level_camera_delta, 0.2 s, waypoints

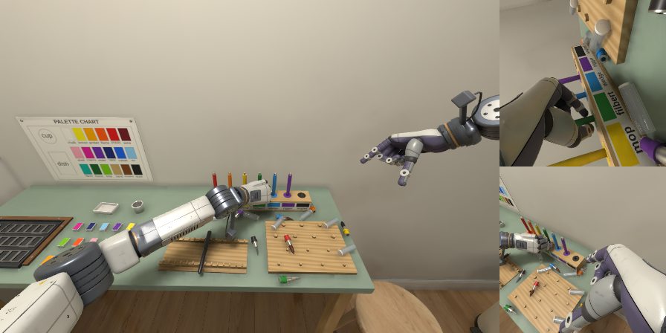R 336 298 445, -56 79 -25, -30 9 95, 72, tips 15 -12 123, 15 106 124, 6 44 74, -10 40 66, -21 39 60. L 35 492 584, 3 49 87, -100 5 1, 5, tips 15 -33 124, 16 -60 126, 7 -45 63, -10 -42 56, -22 -41 51. Base. Camera 559, 0 55 84, 100 0 0

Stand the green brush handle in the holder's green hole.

R500500500500500500499t500500500i500500500m500500501r500500500l500500500 L500500500500500500507t500505500i499493500m500501503r500501504l500501503 B500500500
